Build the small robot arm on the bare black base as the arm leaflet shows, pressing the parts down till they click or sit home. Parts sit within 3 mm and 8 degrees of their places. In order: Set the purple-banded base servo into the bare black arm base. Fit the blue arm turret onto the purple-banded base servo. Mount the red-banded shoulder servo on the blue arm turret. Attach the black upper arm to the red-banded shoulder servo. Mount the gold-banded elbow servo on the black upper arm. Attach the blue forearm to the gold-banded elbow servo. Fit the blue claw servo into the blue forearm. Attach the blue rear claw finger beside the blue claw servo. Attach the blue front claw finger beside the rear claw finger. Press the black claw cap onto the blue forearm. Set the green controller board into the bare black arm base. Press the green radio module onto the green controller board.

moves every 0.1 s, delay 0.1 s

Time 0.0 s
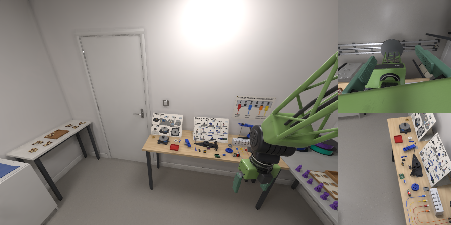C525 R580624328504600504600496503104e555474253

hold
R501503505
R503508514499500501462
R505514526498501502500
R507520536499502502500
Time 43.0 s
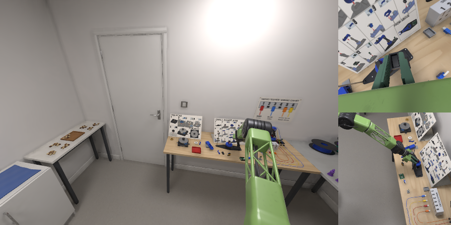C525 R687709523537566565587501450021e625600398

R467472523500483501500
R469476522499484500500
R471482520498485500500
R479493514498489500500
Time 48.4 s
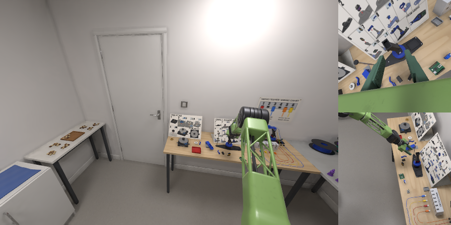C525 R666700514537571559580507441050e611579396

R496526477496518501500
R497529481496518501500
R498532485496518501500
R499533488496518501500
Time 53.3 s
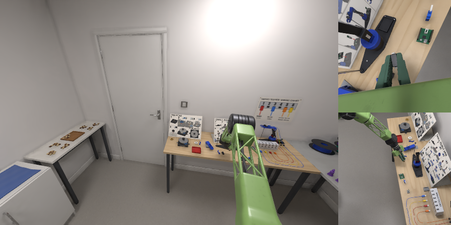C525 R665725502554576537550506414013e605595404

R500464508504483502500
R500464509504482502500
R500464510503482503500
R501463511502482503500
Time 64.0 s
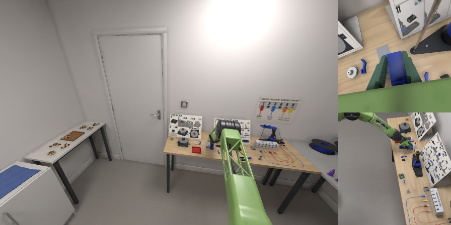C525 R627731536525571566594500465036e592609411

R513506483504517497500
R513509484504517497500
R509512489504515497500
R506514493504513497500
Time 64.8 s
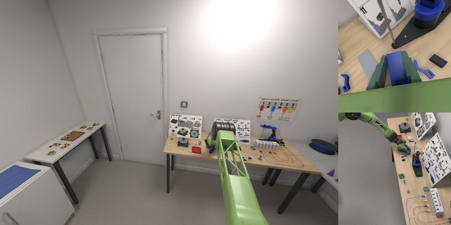C525 R633738528550563559576500435036e586613414

hold
R500500500
hold
R500502500501500500500
R500504500
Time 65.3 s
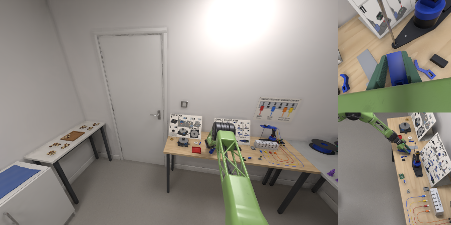C525 R634739528550563559576500435036e586614414

R500505499
R500503500
hold
R500501500
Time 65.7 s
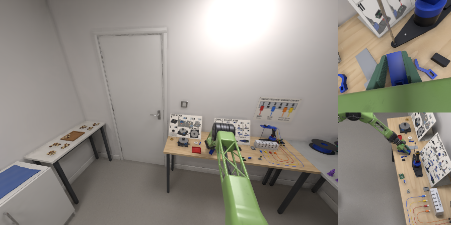C525 R633740528550563559576501435036e587615414

hold
hold
R500501500500500500514
R500500500500500500508
hold
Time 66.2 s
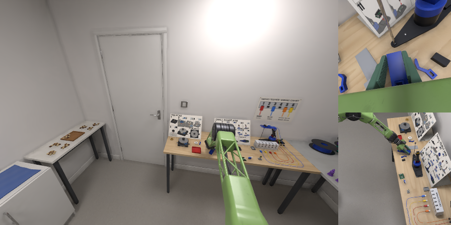C525 R633741528550563559576500435043e587615414

hold
hold
R499500500
R499499500
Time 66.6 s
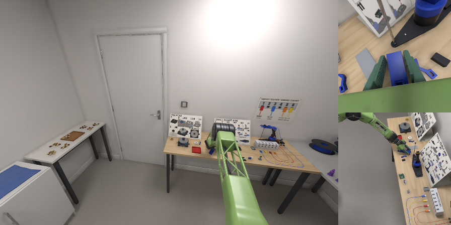C525 R633740528550563559576501435044e587615414

hold
hold
hold
R500497499
R500493499
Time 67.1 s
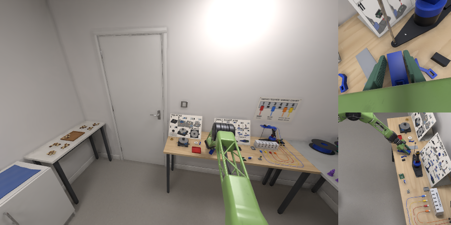C525 R633740528550563559576500435044e586615414

R499488500498498500500
R499487499495495500500
R497490497492490501500
R495493495490486502521
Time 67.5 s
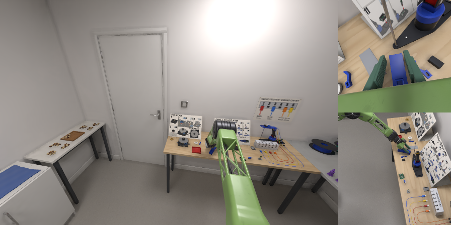C525 R633735527547566559580497440044e587610413

R493495494490484502500
R492497494491484502500
R492498494493485502500
R494499494495486502500
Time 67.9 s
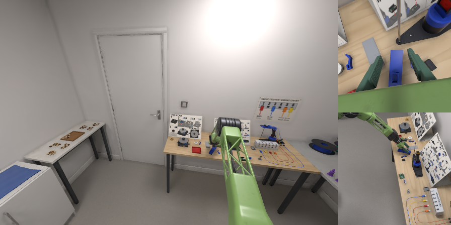C525 R630733525531575558592492460065e591603410

R494499493496486502500
R493499493497484502500
R492498494498483502500
R494499495500487501500
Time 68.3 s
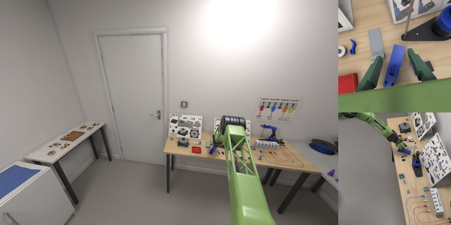C525 R626732522514579559599493486065e597599408

R496500496501491501500
R497499497502493500500
R498498497503493500500
R496499497503491500500
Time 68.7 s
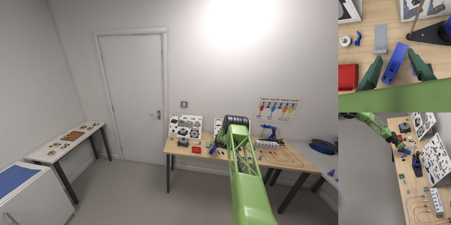C525 R625732521507578562600493497065e599598407

R494499496503488499500
R492499495505485498500
R492498494507484498500
R493499494508485498500
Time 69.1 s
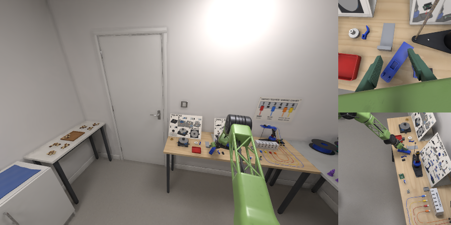C525 R622731519496574567598491515065e602596405

R494499495507489498500
R496500496505493498500
hold
hold
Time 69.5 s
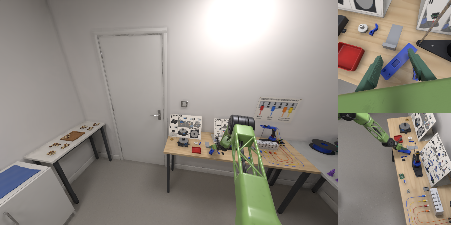C525 R620731517489568572595486528065e605596404

R499500500
hold
hold
hold
R500503500500500500479
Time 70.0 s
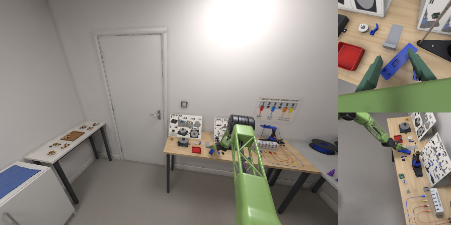C525 R620731517489568572595486528065e605596404

R500506500
R501511500500499499500
R501514500
R500515500
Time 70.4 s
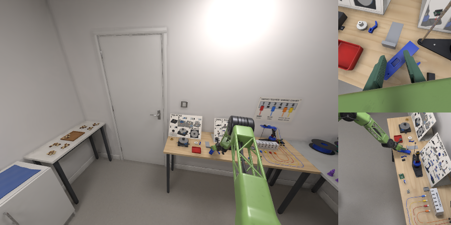C525 R620735517489568572594485529044e606600405

R500514500
R500512499
R500508499
R500503500
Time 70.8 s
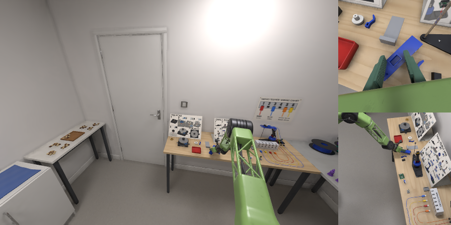C525 R620740517488568572594485529044e606604406

hold
hold
hold
R500501500499500500460
R500501500499500500460
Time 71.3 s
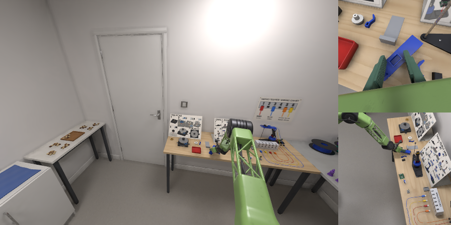C525 R620740517488568572594485529044e606604406

R500501500500500500460
R500500500500500500465
hold
hold
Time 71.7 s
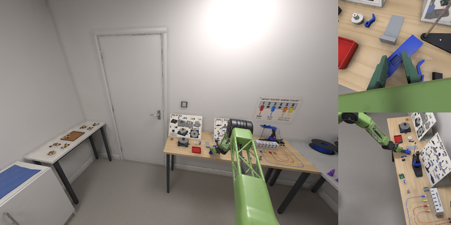C525 R620741517488569572595486529034e606604406

hold
hold
R500496501
R500492501501500500500
R500487500
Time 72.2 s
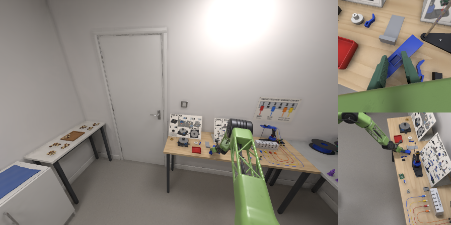C525 R620740517488569572595486529033e606604406

R501483499500501500500
R502478499498504500500
R504473499497508500500
R509467499496512500500
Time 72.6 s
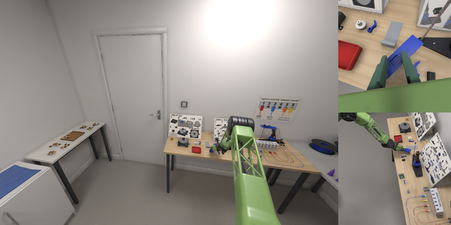C525 R620733517490569572595486527033e605597405

R513464498495515500500
R514461497494517501500
R515460497495517501500
R517461498496517501500
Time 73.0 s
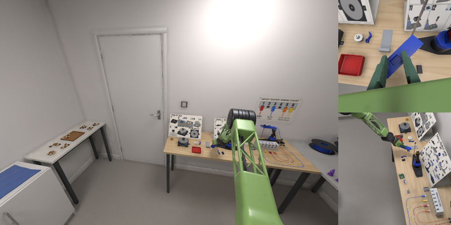C525 R625717516504574568599488507033e601583401

R518462500496518501500
R520463505497518501500
R522465510499518501500
R524469516500518501500
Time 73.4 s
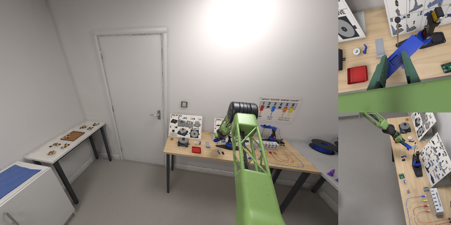C525 R633701516520577561598490481033e597572397

R524474520501518501500
R524479525503518502500
R525483528504518502500
R525487529504517502500
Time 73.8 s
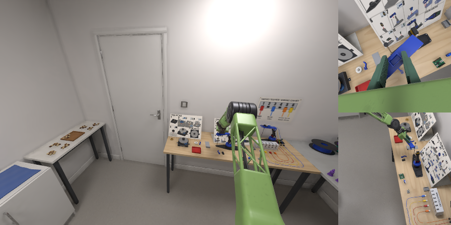C525 R643689524533577555589493456033e596574398

R523492527504516502500
R518501521504513501500
R512509514503509501500
R506510507
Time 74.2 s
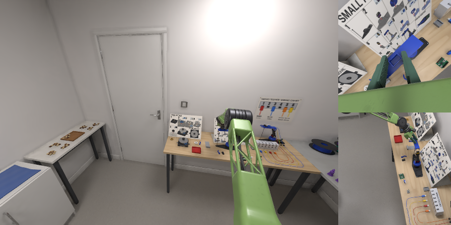C525 R653686535543576549576499435033e598590404

R502508502500501500500
R500504500
hold
R500501500
